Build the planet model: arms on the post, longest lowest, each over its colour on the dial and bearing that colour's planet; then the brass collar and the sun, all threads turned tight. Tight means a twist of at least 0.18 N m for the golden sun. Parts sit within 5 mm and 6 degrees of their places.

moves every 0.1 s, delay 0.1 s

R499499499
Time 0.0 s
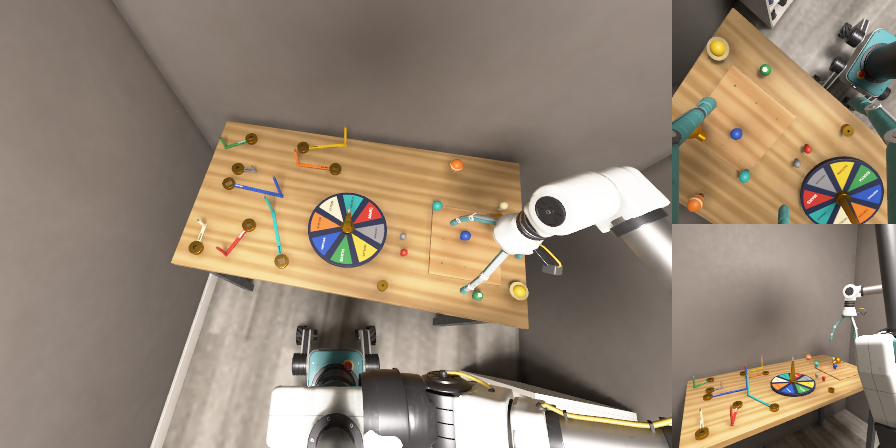C569 R586668295500600500400500501175t500404700i583548700m417548700e624592214

R499497499
R499493498e499494498
R499486498501500500500e497485495
R498480497e495475494
R498474497e494469495
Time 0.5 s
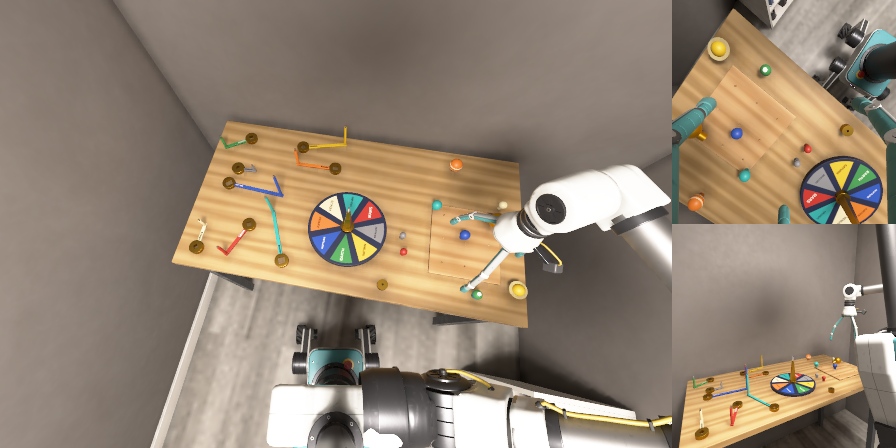C569 R586668296499600500400499501175t500404700i583548700m417548700e623591214

R498470498e493465496
R499465499e492463496
R499466499e494465496
R499469499e495467497
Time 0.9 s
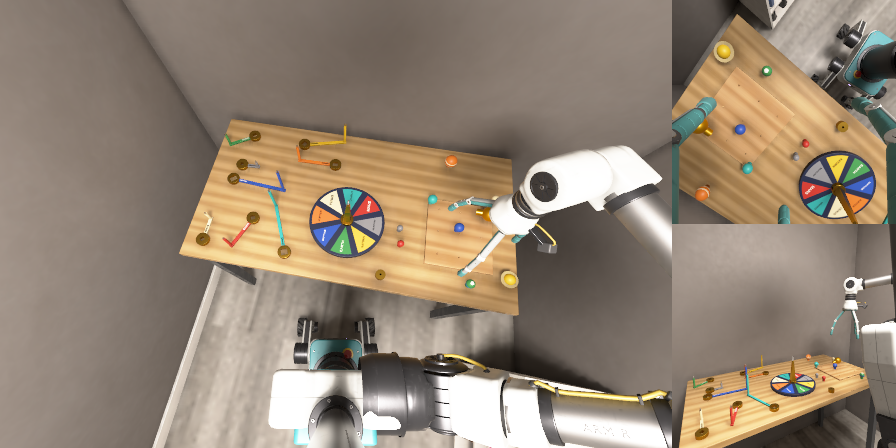C569 R586667307499600501400499501175t500404700i583548700m417548700e619586224

R499472499e497469498
R499472500e497469498
R499473500e498470499
R499472499e497470499
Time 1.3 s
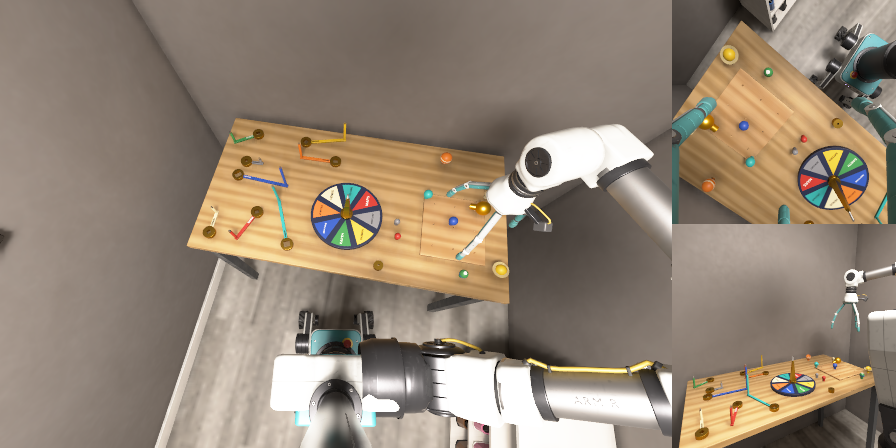C569 R586667316499600500400499501175t500404700i583548700m417548700e618586232

R499473499e498471499
R499472499e497470499
R498473500e498471500
R498472500e498471500
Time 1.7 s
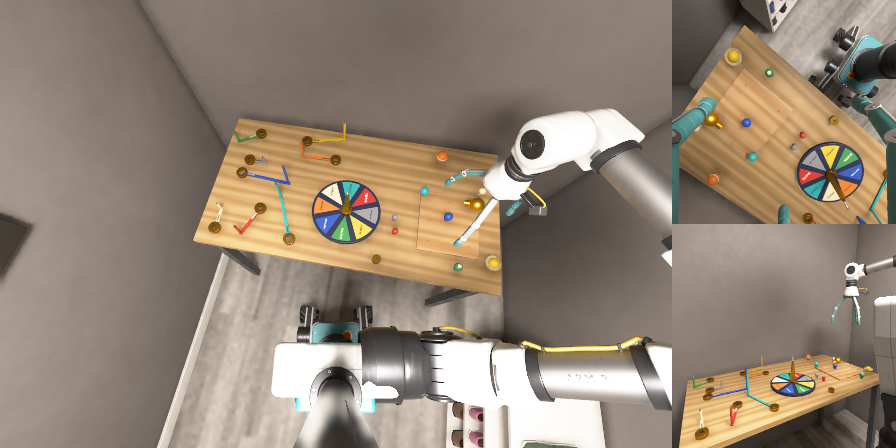C569 R586667325499600500400499501175t500404700i583548700m417548700e616583240

R498472500e498471500
R499471500e498471499
R499474499e498472500
R499475499e499473500
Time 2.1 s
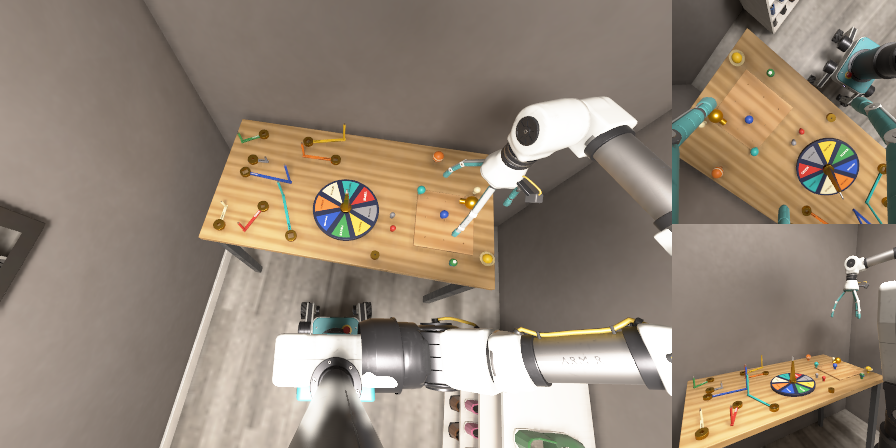C569 R586667330499600501400499501175t500404700i583548700m417548700e615583246

R499474499e499472500
R499472500e498471500
R499472499e498471501
R498472499e498471501
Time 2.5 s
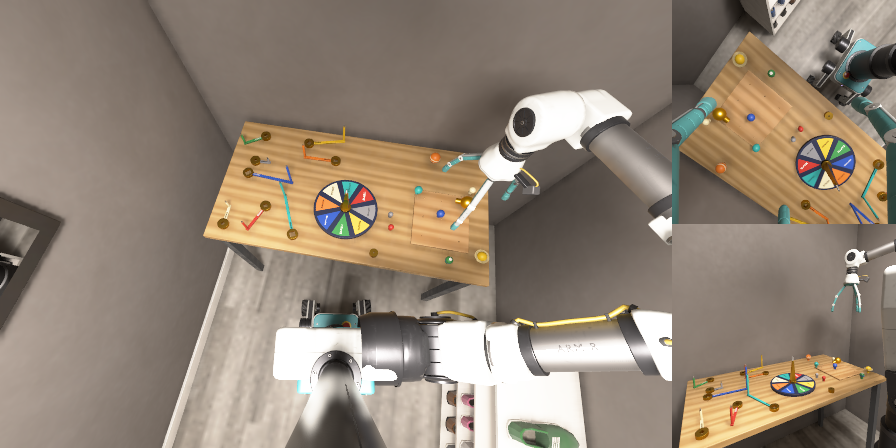C569 R586668335499600501400499501175t500404700i583548700m417548700e613580250

R498474499e498471501
R499477499e499471502
R499482499500500500500e499476502
R499488499e499484501
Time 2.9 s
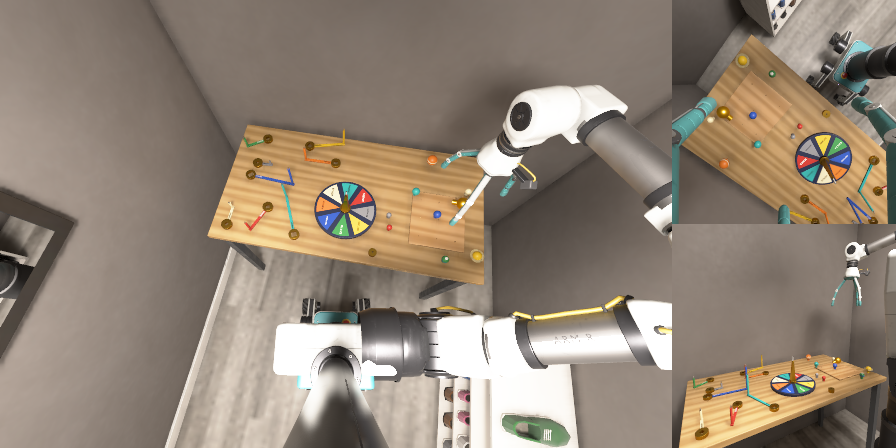C569 R586669338499600500400499501175t500404700i583548700m417548700e611579253

hold
hold
R499498499
hold
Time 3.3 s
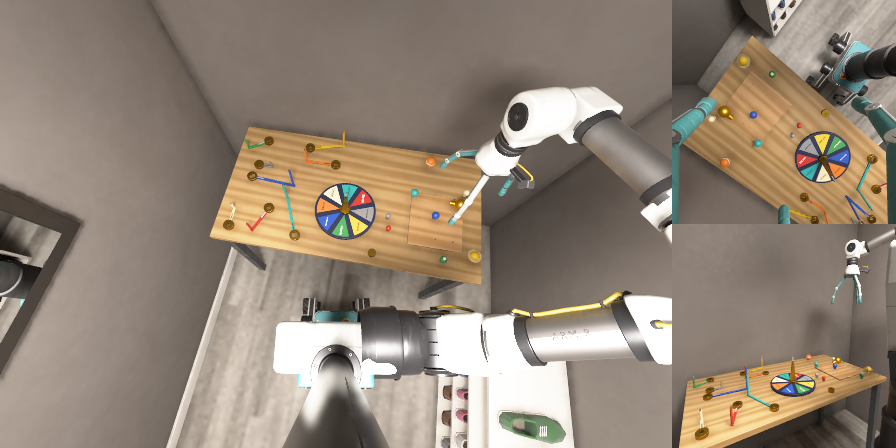C569 R586670339499600500400499501175t500404700i583548700m417548700e611579254

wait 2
R498499499500500501500
R497499500501500502500
R496500502502501505500
R495500503504501507500e512511494
R493501505505502510500e515514492
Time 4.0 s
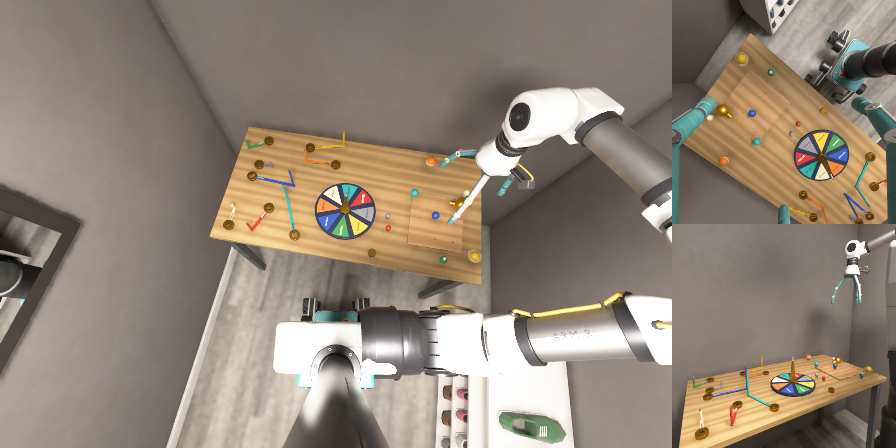C569 R586670339497600501400497501175t500404700i583548700m417548700e612580254

R492501506506502512500e518517490
R490501508507503515500e522522489
R489501510508503517500e526526488
R488499513510504519500e528531487
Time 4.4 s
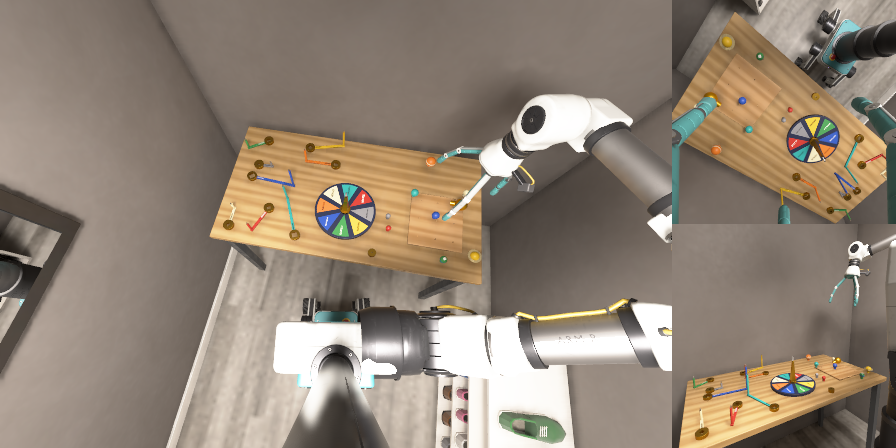C569 R582671342482598509402482503175t500404700i583548700m417548700e619586250

R486498515511504521500e530535487
R485496518512505523500e531540487
R484494520512506525500e531545488
R483492523513507527500e531550489
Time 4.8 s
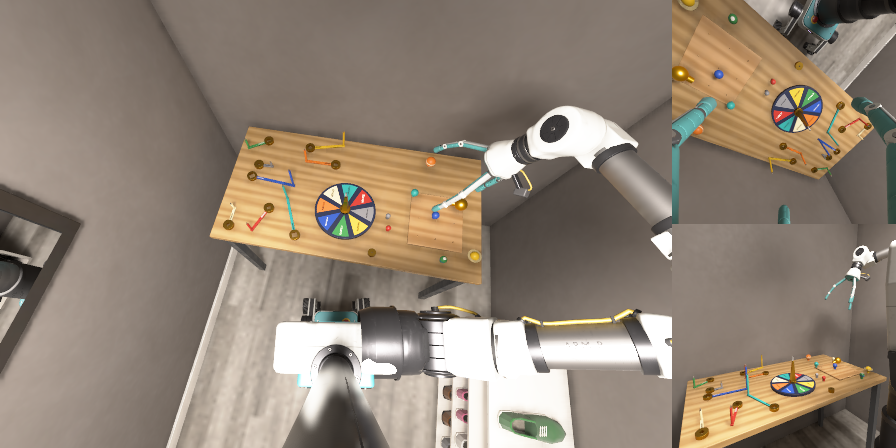C569 R577670348463591520408461504175t500404700i583548700m417548700e625594247

R483490525513507528500e531555491
R483488528513508529500e530559494
R483486530513509530500e528563498
R483485533512509531500e526567502
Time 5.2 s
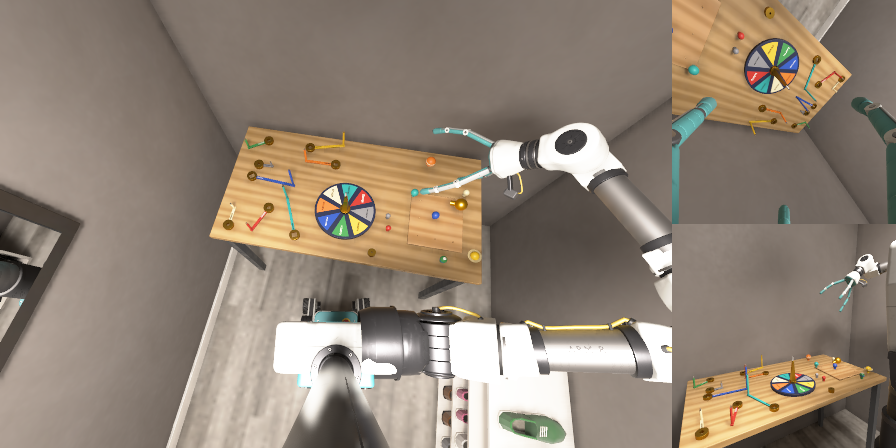C569 R570665359437568537428431503175t500404700i583548700m417548700e637615244

R482484534511510532500e522571508
R481485536510510533500e518573512
R480486538508510533500e514575517
R478488540506510532500e508574525
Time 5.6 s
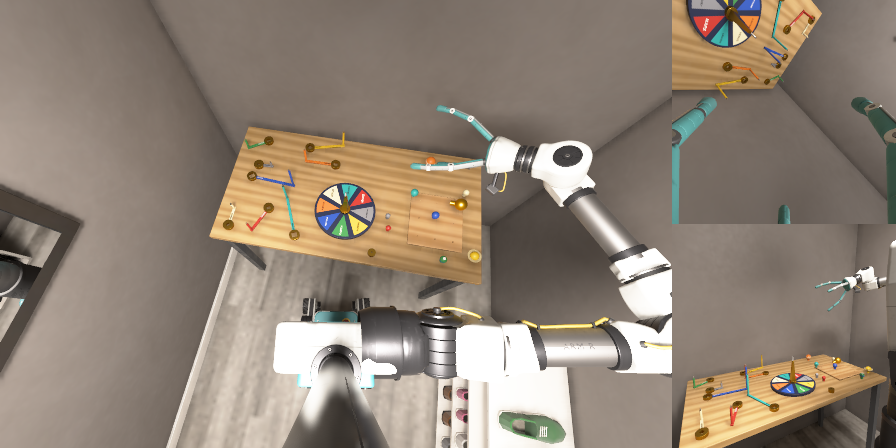C569 R564659370423540550453412500175t500404700i583548700m417548700e642632246

R474490541503509531500e503572531
R468493542500508530500e497568535
R461496542498507529500e491564541
R452500541495506528500e485560547
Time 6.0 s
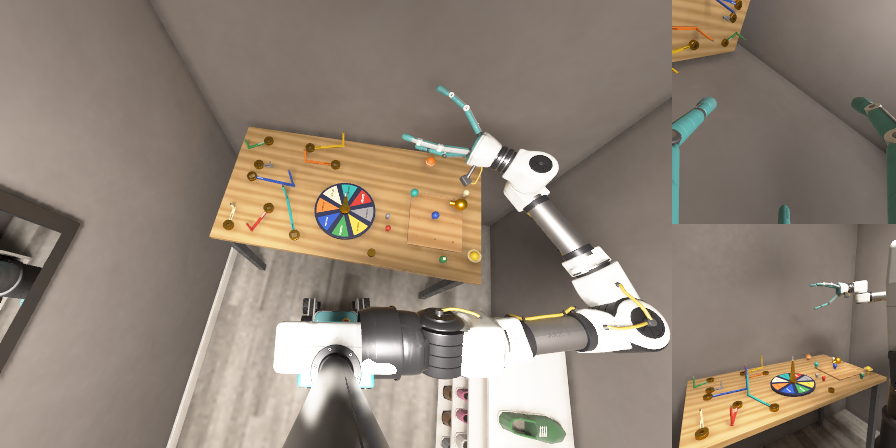C569 R556655383420509559488401499175t500404700i583548700m417548700e644657256

R443504539492504525500e479557551
R432508535489501522500e473554555
R421510529487499519500e467548558
R409511522486496516500e462542560
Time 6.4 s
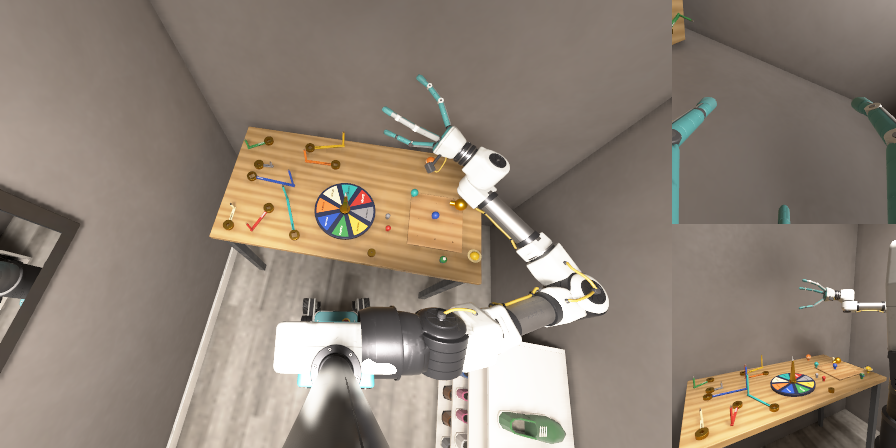C569 R539654397423490563518402507175t500404700i583548700m417548700e638676273

R399512514484494512500
R390513507479492510500
R389515503469491509500e452509564
R400518501459491509500
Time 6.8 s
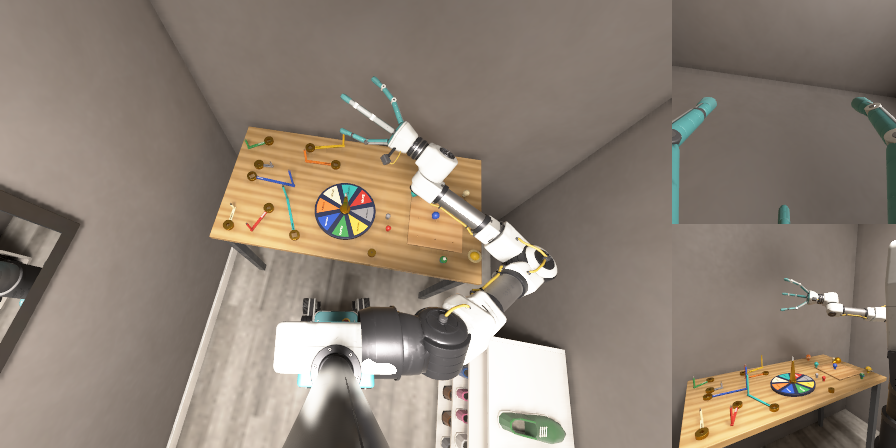C569 R508659403421488560533409526175t500404700i583548700m417548700e624688294

R417524497451493506500
R434531494449496501500
R447540491451499494500
R459550491458500485500
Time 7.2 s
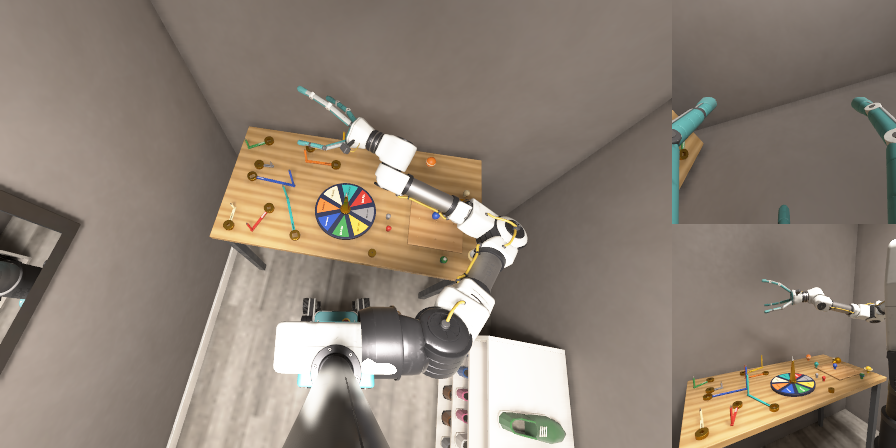C569 R479668404416510554536437568175t500404700i583548700m417548700e611685313

R472558494467500475500
R486561497476499467500
R498558498482496463500
R509552496486494461500e468450526
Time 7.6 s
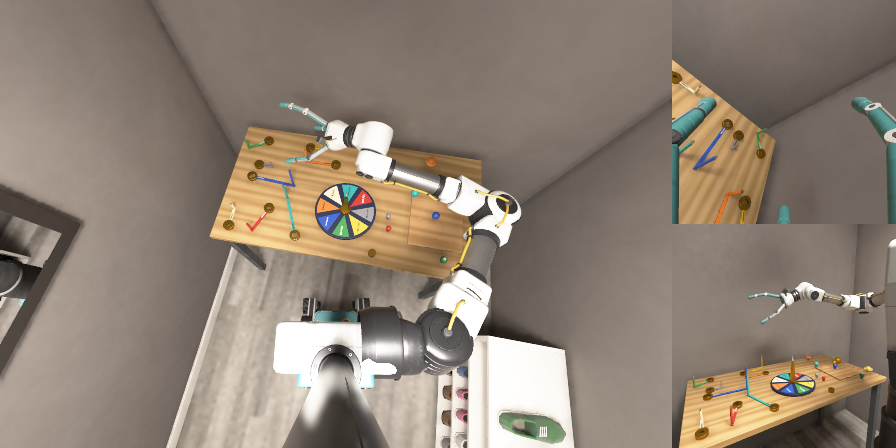C569 R469689401423548542526463589175t500404700i583548700m417548700e602671325

R517543494488492462500e470450521
R524533491489491464500e471451517
R528523488489491467500e472455514
R530514487489491470500
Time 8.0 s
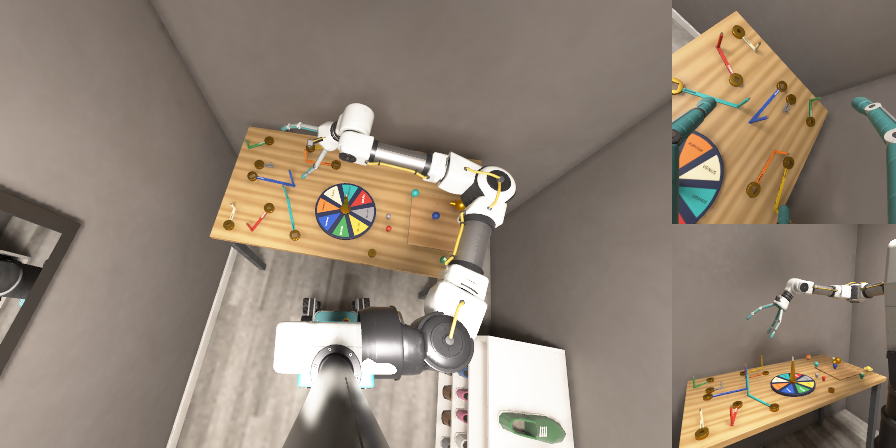C569 R477708398452584525501472596175t500404700i583548700m417548700e589651334

R530507486490492472500e474462508
R529500486490492475500e475464506
R527496487491493478500e479466503
R524493488492494482500e482473502
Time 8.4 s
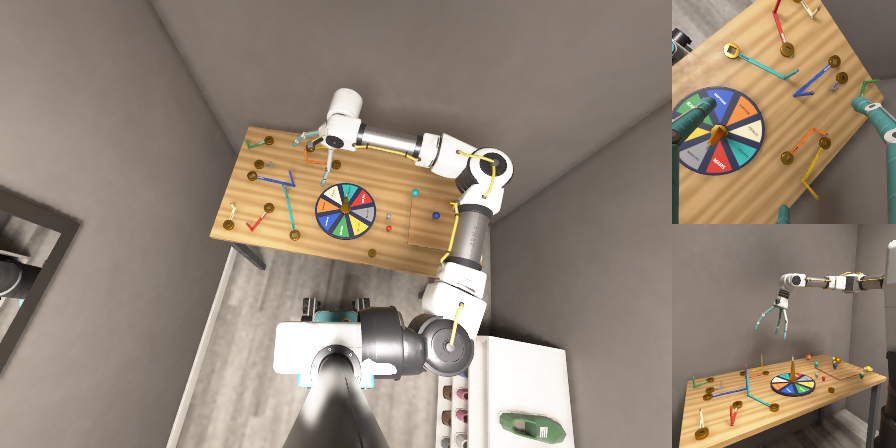C569 R489712393478597511485485598175t500404700i583548700m417548700e582639336

R521492489493495484500e485476500
R517491490494496487500e486479500
R513491492495497490500
R509493494496498493500
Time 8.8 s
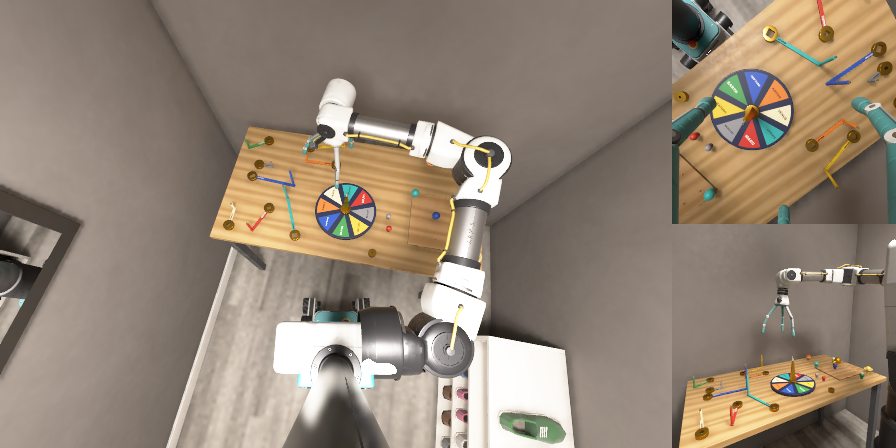C569 R496710390493600504479495598175t500404700i583548700m417548700e578633336

R506495496
hold
hold
R499499499500500499500
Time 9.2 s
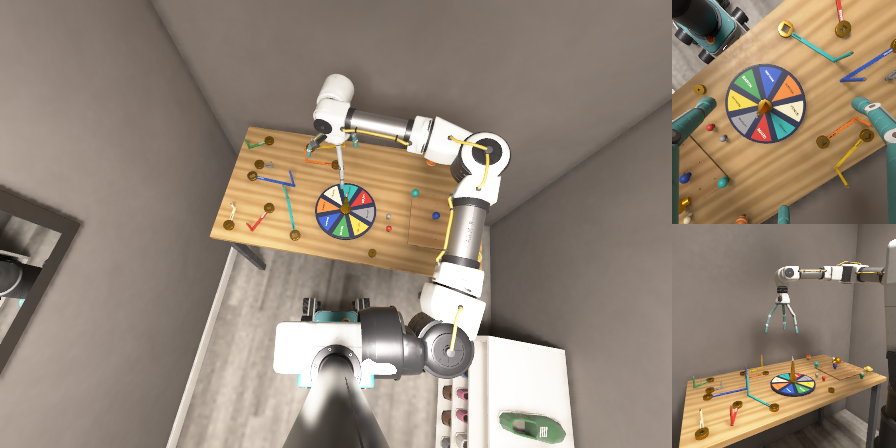C569 R500709388499600500477500597175t500404700i583548700m417548700e576630336

hold
hold
hold
hold
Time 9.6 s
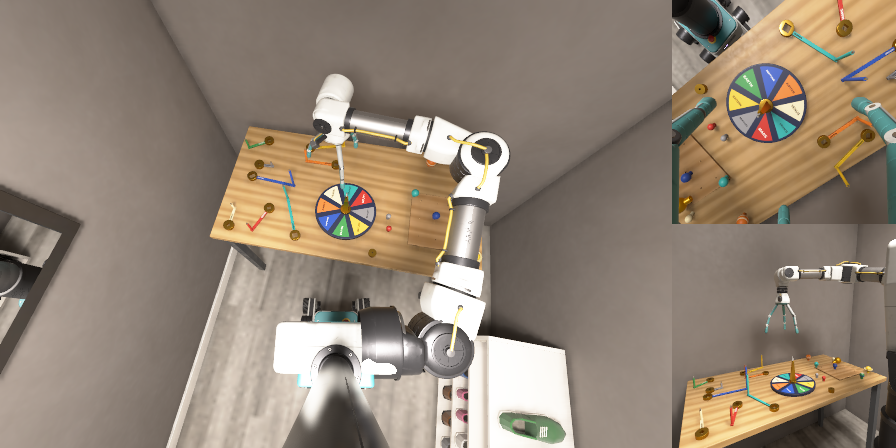C569 R500709388500600500477500597175t500404700i583548700m417548700e576630336

R499498498
R498498497
hold
R498498498
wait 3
B500503500
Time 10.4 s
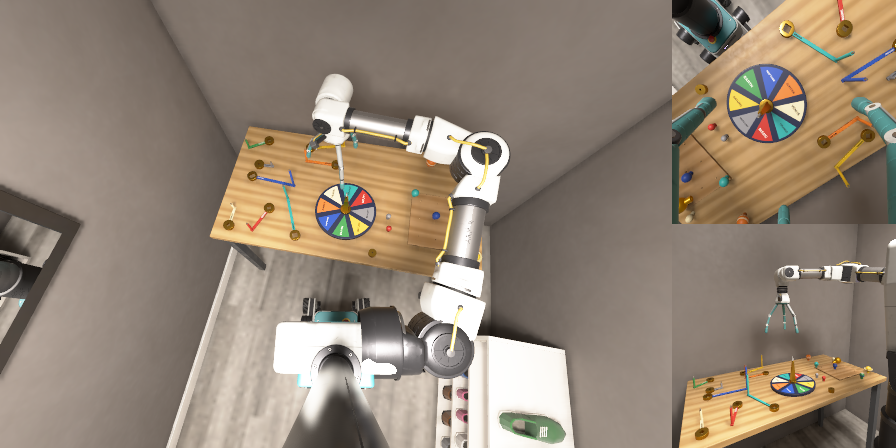C569 R500708388500600500477500597175t500404700i583548700m417548700e576630336

B501510501
B502521501
B503531502
B504541502
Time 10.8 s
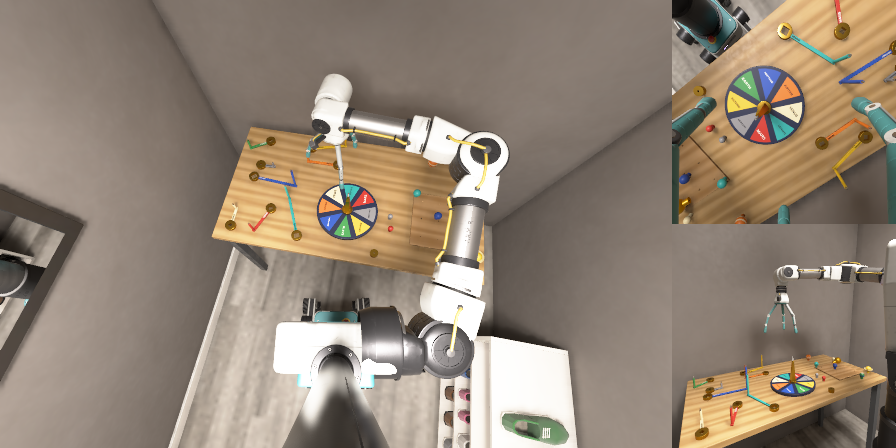C569 R497708388499600500477500597175t500404700i583548700m417548700e571630336

B505549503
B506555503
B507559503
B507563504
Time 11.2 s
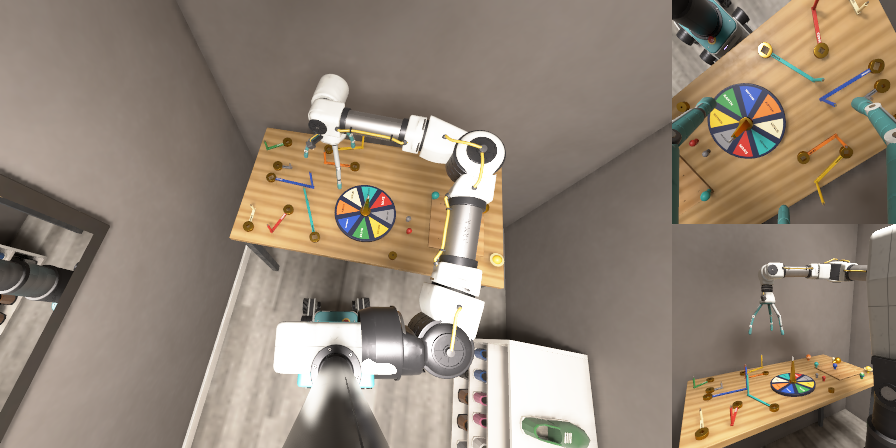C569 R496708388500600500477500597175t500404700i583548700m417548700e567630337

B507565504
B507566504
B506565504
B506562504
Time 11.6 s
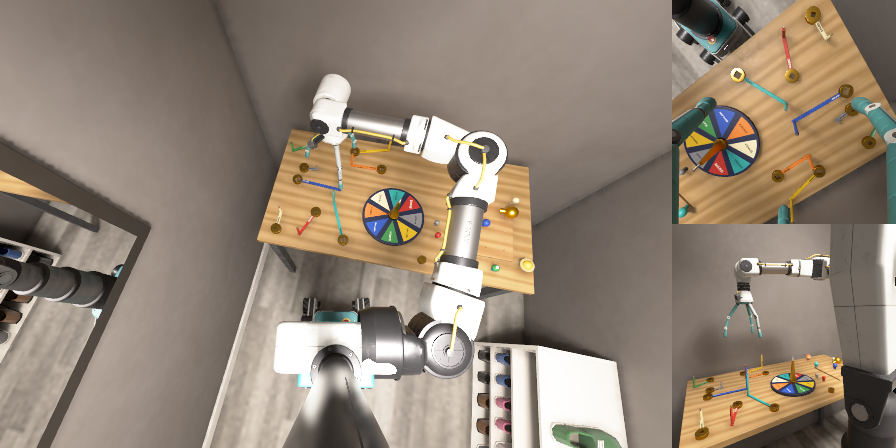C569 R498708388500600500477500597175t500404700i583548700m417548700e570630337

B506558504
B506553503
B505546503
B504537502
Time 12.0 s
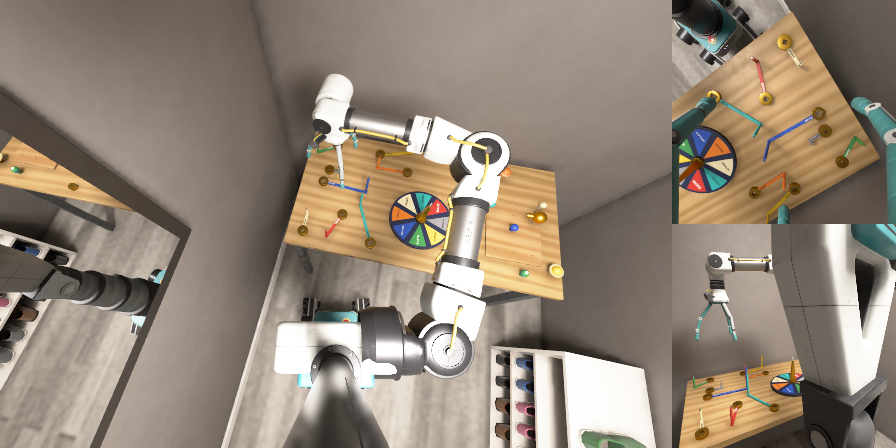C569 R501708388500600500477500597175t500404700i583548700m417548700e576630336

B503528502
B502518501
B501508501
hold
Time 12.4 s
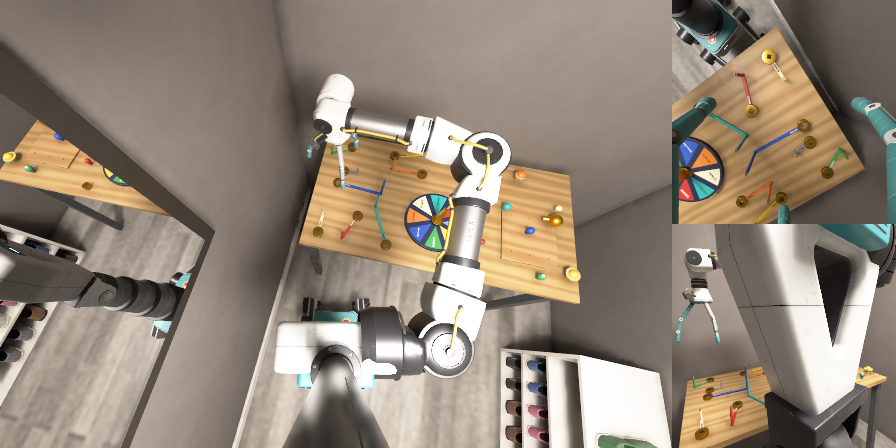C569 R502708388501600500477500597175t500404700i583548700m417548700e580630336

hold
hold
hold
hold
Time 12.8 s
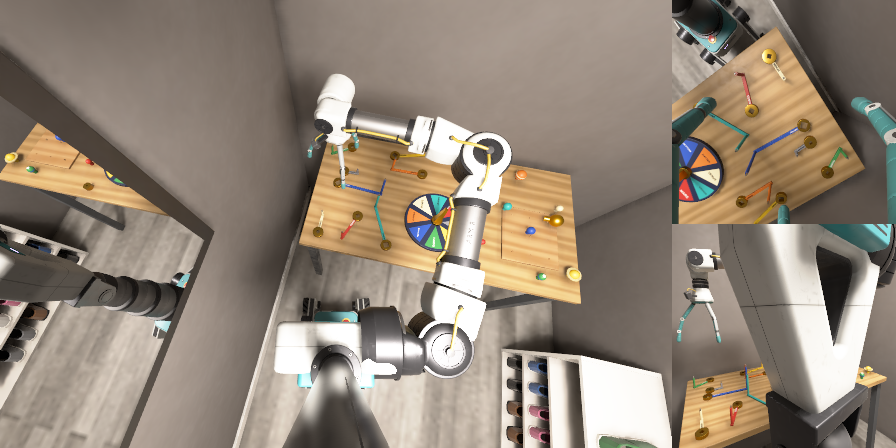C569 R500708388500600500477500597175t500404700i583548700m417548700e576630336

R497504505t500502500i499499500m501499500 B500500500
R499511511t500507500i494497500m506497500
R502530518t500512500i490494500m510494500
R503548523t500511500i490494500m510494500
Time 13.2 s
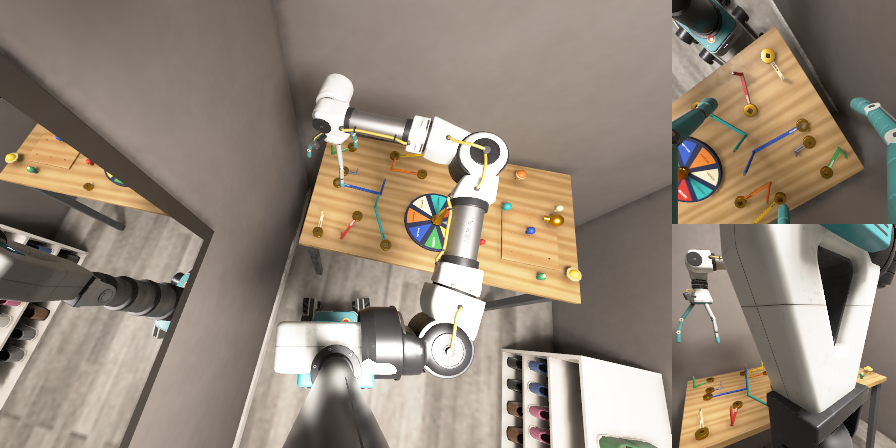C569 R500710390500600500477500597173t500407700i581546700m419546700e575631337

R503562525t500511500i490495500m509495500e488537509
R503569525t500511500i490495500m510495500e486538508
R503570525501501500500t500511500i491495500m509495500
R504571524t500511500i491494500m509494500
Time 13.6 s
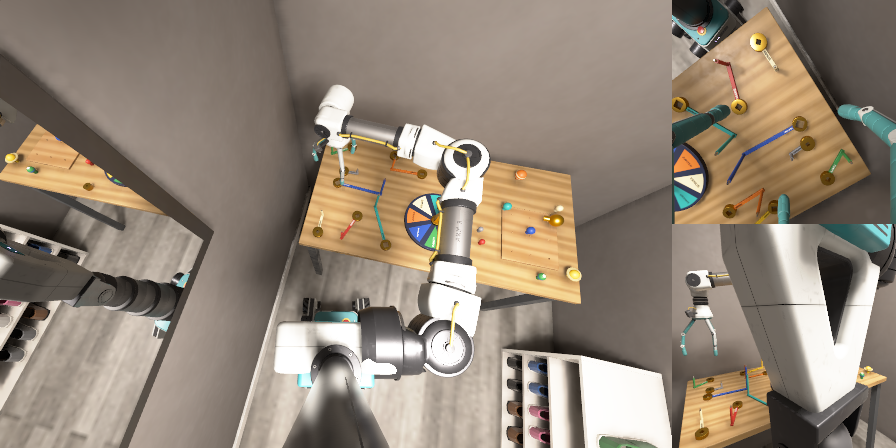C569 R501731399500600499477501597137t500425700i565538700m435538700e570645340

R503571524t500511500i491494500m509494500
R503571524t500511500i490494500m510494500e474546503
R503570523t500511500i490494500m510495500e469545502
R503566522t500511500i490494500m510495500e465544500
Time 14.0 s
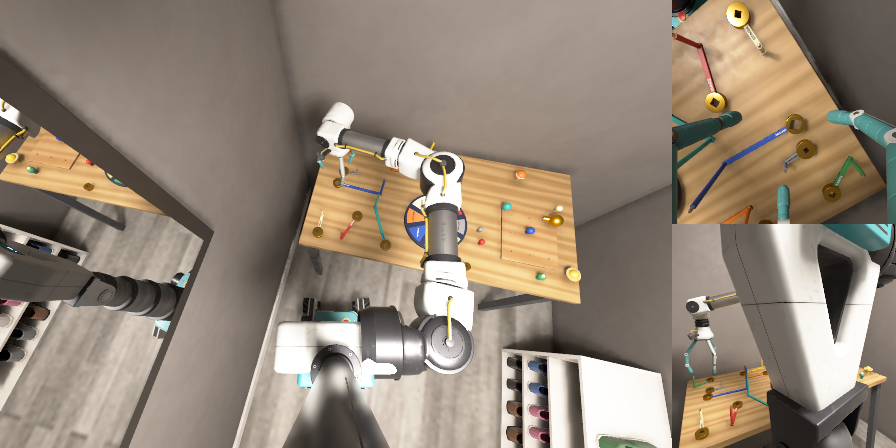C569 R503755407500600499478501597108t500440700i553530700m447530700e561660341

R502555517t500511500i490494500m510494500e468538498
R501542510t500512500i490494500m510494500
R501525504t500511500i490494500m510494500
Rt500505499i493496499m507496499
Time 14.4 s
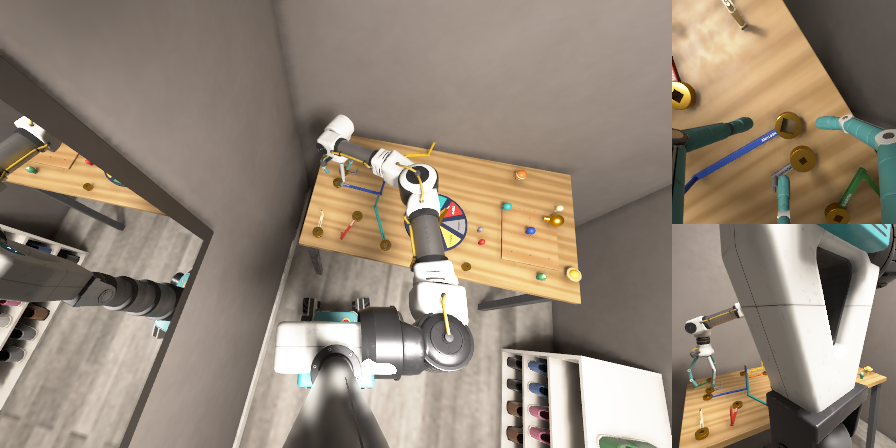C569 R504773412500600499478501597078t500456700i540523700m460523700e553670340

Rt500519496i476486495m524486495
Rt500501500i498499500m502499500
hold
hold
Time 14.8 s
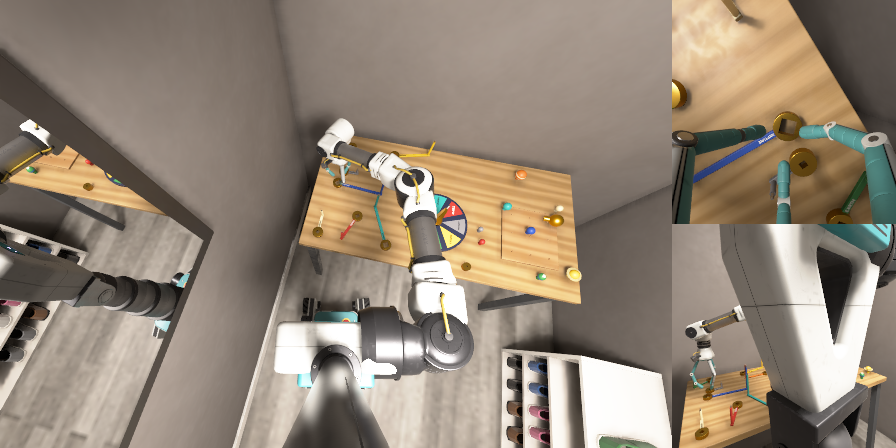C569 R504775413500600500478500597052t500465699i527515698m472516698e553671340

hold
R496509498
R493519497i501501500
R492527496
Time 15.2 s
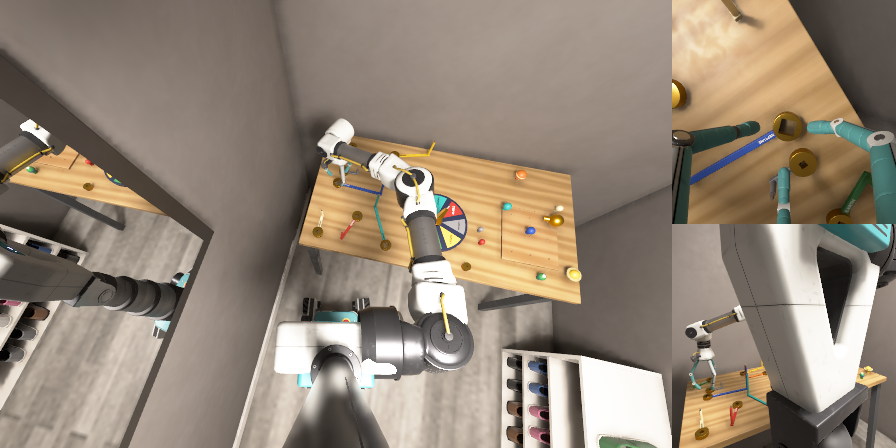C569 R503776413500600500478500597065t500461699i533519699m466520699e551673340

R494526498
R497518498
hold
hold
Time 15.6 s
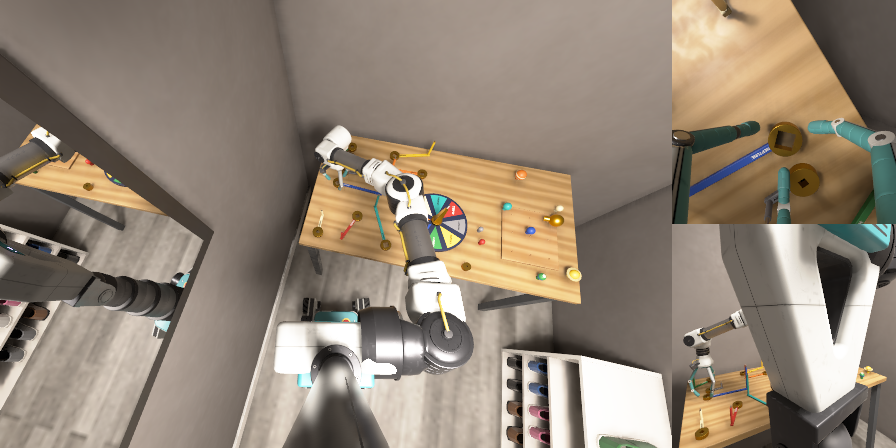C569 R502784412500600500478500597066t500461699i534520699m466520699e547677339

R500500499
hold
hold
hold
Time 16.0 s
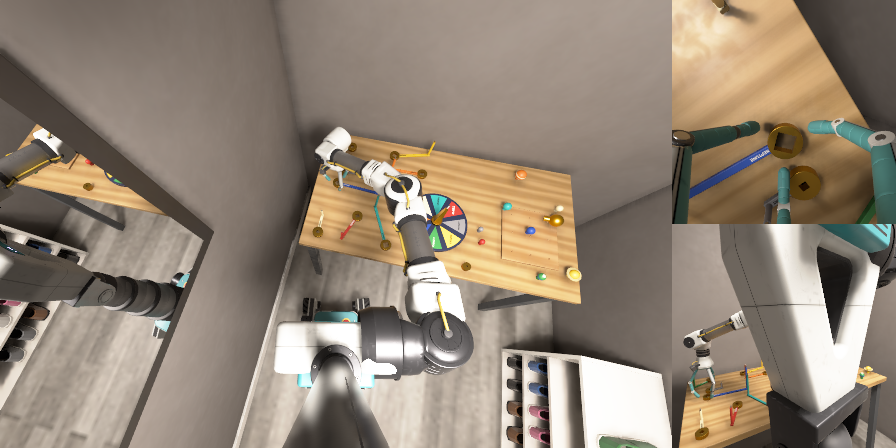C569 R502785413500600500478500597066t500461699i534520699m466520699e547678339

R499499498
R499502498
R499504498
R499505499
R499505499
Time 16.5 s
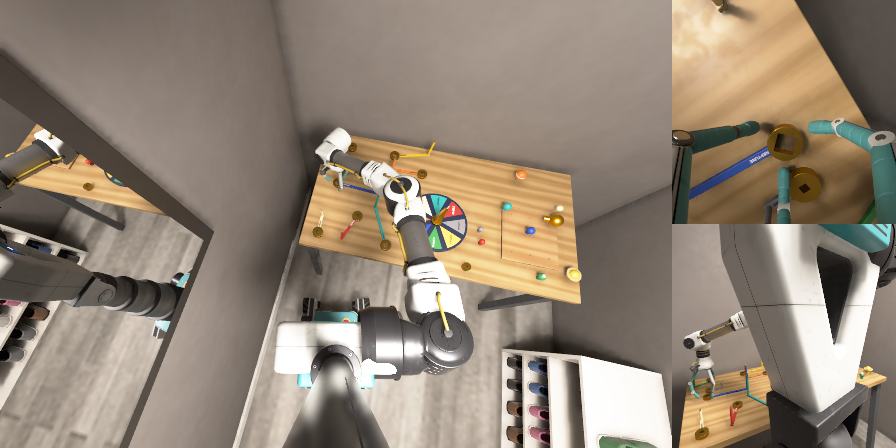C569 R502786412500600500478500597066t500461699i534520699m466520699e547679338

R499505498
R500506498
R500506498
R500506499
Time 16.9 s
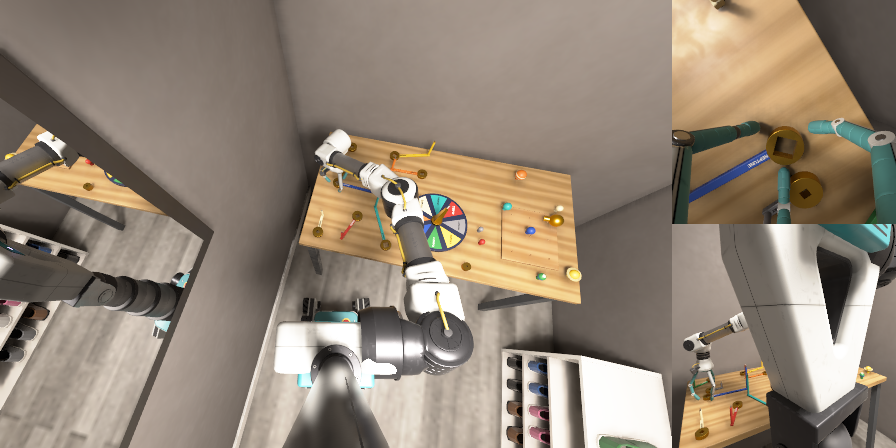C569 R502789412500600500478500597066t500461699i534520699m466520699e545681338

R499505499
R499498498
hold
hold
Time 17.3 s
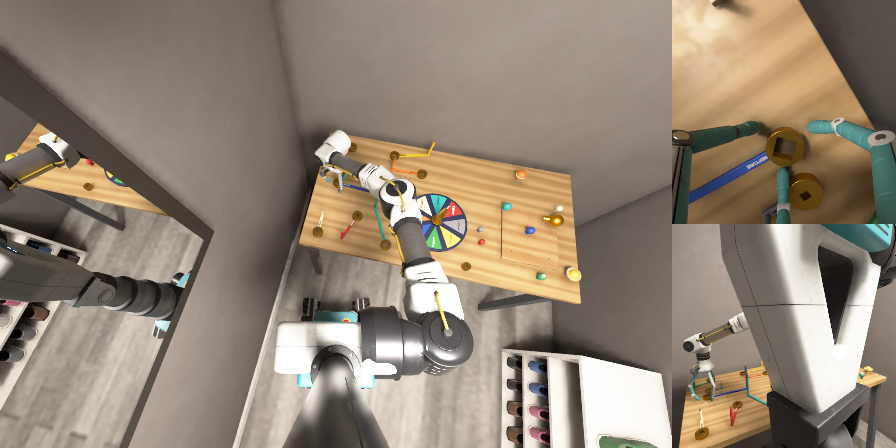C569 R502789413500600500478500597066t500460699i534519699m466519699e544681338

hold
Rm500501500
R500499499
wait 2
Rt500504500i497498500m503498500
Rt500505500i496498500m504497500
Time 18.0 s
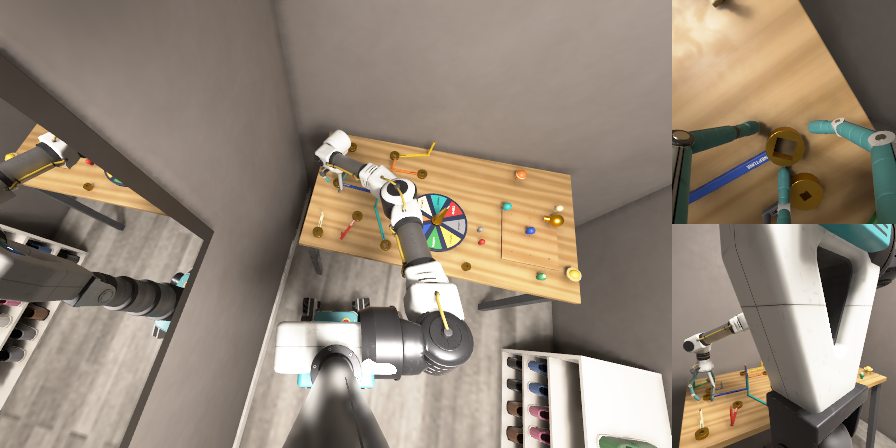C569 R502789413500600500478500597066t500460699i534520699m466520699e545681338

Rt500505500i496498500
Rt500505500i496498500m504498500
Rt500505500i496498500m504498500
R500499499t500505500i496498500m504498500
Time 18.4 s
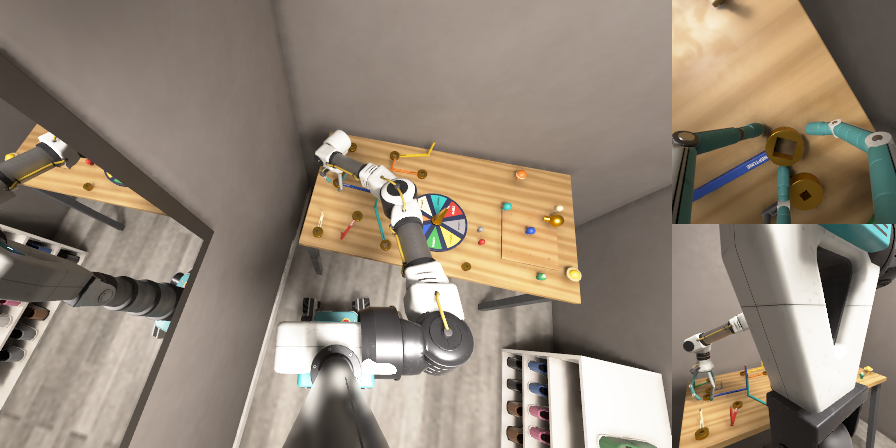C569 R502789413500600500478500597055t500468700i530517699m470517699e545681338

Rt500505500i496497500m504498500
Rt500505500i496497500m504498500
R499499498t500505500i496498500m504498500
Rt500505500i496498500m500499500
